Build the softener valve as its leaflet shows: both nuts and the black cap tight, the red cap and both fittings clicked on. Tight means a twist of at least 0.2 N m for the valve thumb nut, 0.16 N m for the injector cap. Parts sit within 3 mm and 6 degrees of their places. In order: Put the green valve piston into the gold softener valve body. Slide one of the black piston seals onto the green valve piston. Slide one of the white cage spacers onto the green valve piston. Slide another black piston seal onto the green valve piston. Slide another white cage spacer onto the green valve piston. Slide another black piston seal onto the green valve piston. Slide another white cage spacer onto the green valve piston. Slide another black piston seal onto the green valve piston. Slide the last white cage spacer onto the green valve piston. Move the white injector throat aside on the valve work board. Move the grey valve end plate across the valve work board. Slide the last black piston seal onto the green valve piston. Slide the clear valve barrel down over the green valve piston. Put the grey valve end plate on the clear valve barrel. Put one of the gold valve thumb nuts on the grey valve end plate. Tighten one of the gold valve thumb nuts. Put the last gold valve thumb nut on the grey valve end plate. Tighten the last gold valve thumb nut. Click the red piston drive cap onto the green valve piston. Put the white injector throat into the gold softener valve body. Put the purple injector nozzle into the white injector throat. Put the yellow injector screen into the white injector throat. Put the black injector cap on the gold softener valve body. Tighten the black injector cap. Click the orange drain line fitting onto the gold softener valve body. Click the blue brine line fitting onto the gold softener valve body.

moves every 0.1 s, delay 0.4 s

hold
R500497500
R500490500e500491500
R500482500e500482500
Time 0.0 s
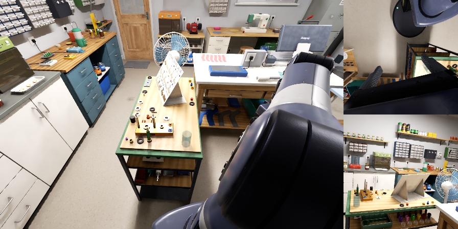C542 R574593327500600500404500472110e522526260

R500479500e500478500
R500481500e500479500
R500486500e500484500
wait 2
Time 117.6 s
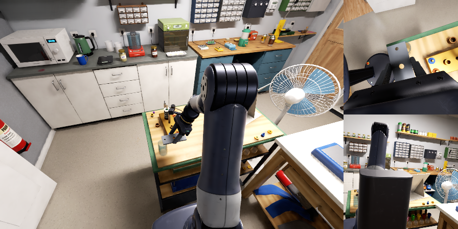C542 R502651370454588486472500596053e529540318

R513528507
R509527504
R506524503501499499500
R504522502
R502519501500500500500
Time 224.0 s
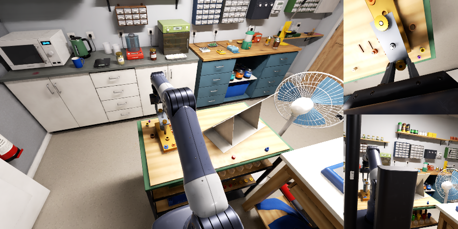C542 R477650421500600500410500456033e504571343

R501500499500446500500
R501499500500447500500
R501499499500446500500
R501499499500445500500
R501499499500446500500
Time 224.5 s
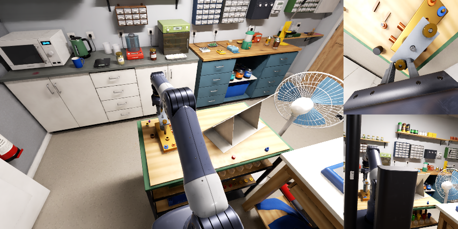C542 R477650421500600500492500400033e504571343

R500499499500446500500
R500499499500451500500
R501500499500469500500
R501500500500490500500
R501499500
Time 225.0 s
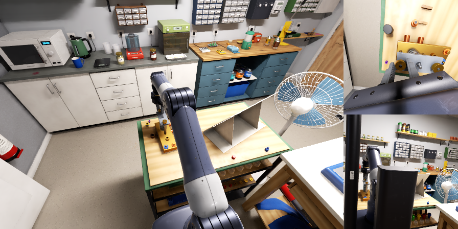C542 R477650421500600500582500442033e504571343

R501499499500500501467
hold
R501499499500501500500
hold
R500499499500504500500
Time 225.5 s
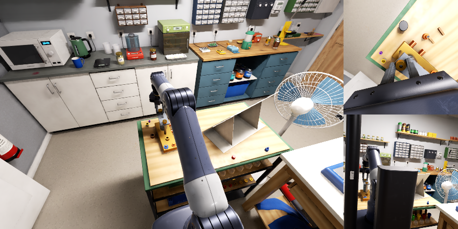C542 R477650421500600500597500477033e504571343

R500499499500522500500
R501499499500541500500
R501499499500550500500
R501499499500550499500
R501499499500551499500
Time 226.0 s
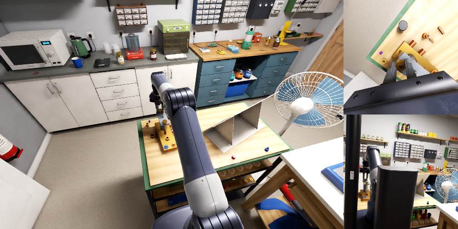C542 R477650421500600500595500470024e504571343

R501499499500551500500
R501499499500551500500
R501499499500552500500
R501498499500551500500
R501498499500552500500
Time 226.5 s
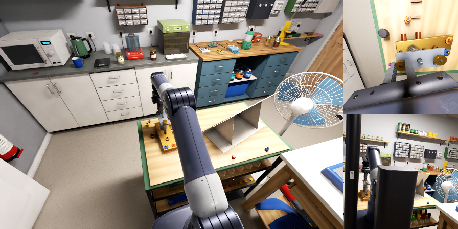C542 R477651421500600500532500405024e504571343

R501498499500551500500
R501498499500552500500
R501498499500552500500
R501498499500553500500
R501498499500551500500
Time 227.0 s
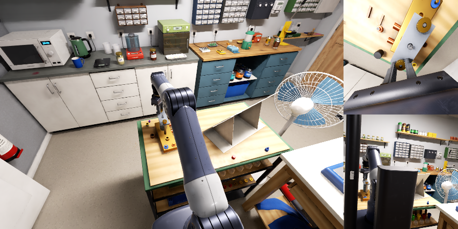C542 R477651421500600500438500421024e504571343

R500498499500551500500
R500498499500551500500
R500498499500552500500
R500498499500551500500
R500498499500551500500
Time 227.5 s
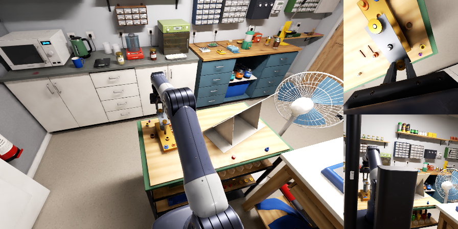C542 R477651421500600500400500508024e504571343

R500498499500552500500
R500498499500552500500
R500498499500551500500
R500498499500551500500
R500498499500551500500
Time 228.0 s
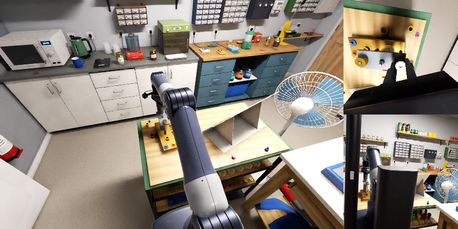C542 R477651421500600500452500588024e504571343

R500498499500551500500
R500498499500552500500
R500498499500548500500
R500498499500529500500
R500498499500510500500
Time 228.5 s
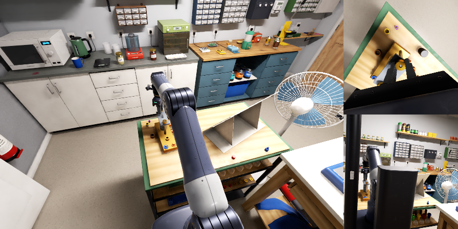C542 R477651421500600500546500589024e504571343

hold
hold
R500498499500500500515
R500498499500500500508
hold
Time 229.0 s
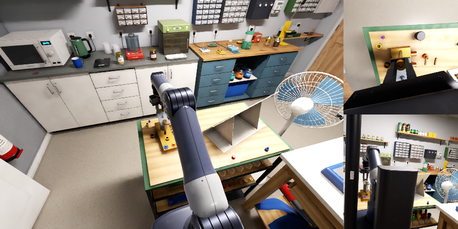C542 R477651421500600500586500551024e504571343

hold
R501500499500498500500
R501499499500491500500
R501499499500482500500
R501500499500467500500
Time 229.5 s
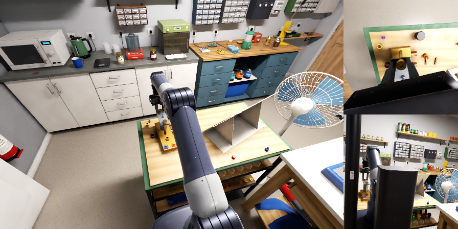C542 R477650421500600500586500550032e504571343

R501500499500454500500
R501499499500448501500
R501499499500445501500
R501499499500446500500
R501499499500447500500
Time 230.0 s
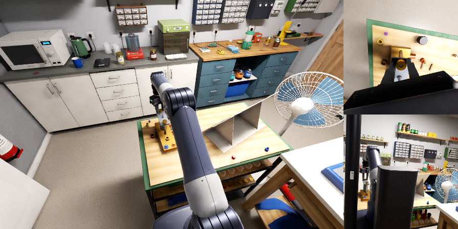C542 R477651421500600500561500579032e504571343

R501499500500447500500
R501499500500445500500
R500499499500446500500
R500499499500446500500
R501499499500447500500
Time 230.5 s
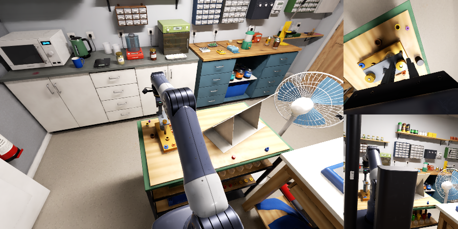C542 R477650421500600500463500593032e504571343

R501500499500447500500
R501500499500446500500
R501499499500445500500
R501499499500446500500
R501499499500446500500
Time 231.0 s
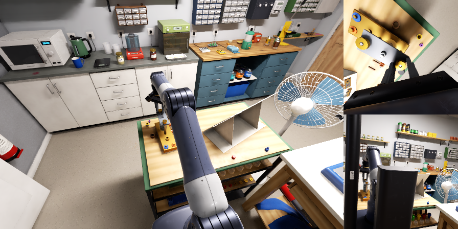C542 R477650421500600500401500516032e504571343

R501499499500446500500
R501499499500447500500
R501499499499446500500
R501499499500445500500
R500499499500446501500
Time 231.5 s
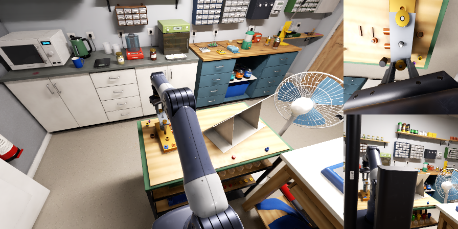C542 R477651421500600500436501424032e504571343

R500499499500447500500
R501499500500446500500
R501499499500446500500
R501499499500447500500
R500499499500449501500
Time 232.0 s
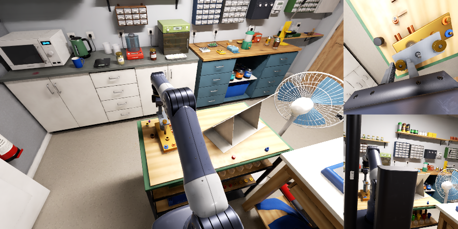C542 R477650421500600500533500405032e504571343

R501499499500468501500
R501500499500490500500
hold
R500499499500500500468
R501499499
